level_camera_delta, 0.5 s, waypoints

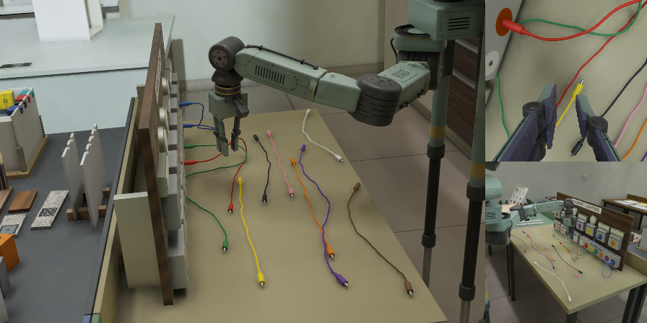R -77 611 1476, -7 99 11, 87 0 49, 22. Base. Camera 723, -3 41 91, 100 7 0

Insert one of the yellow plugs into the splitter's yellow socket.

R522537486499546499513
